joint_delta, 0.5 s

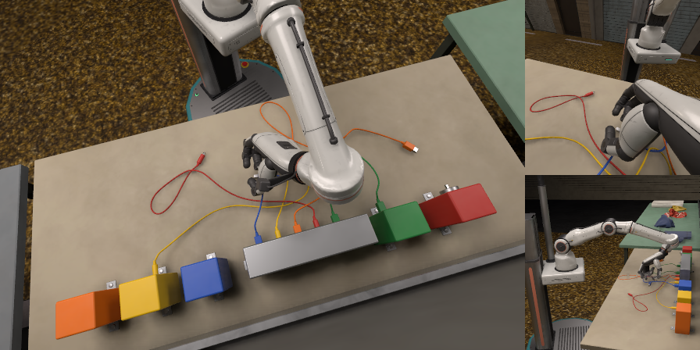R joints 17 63 45 -76 140 141, 602 -301 876, -13 -48 -87, -93 36 -6, 14, tips 25 41 155, 24 92 157, 9 61 106, -14 57 94, -30 55 84. Torso joints 479. Base. Camera 815 -380 1510, -29 16 -94, 60 80 -4

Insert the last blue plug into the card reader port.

R505508499497533518499t500499499i500500500m500500500r500500500l500500500 B500500500
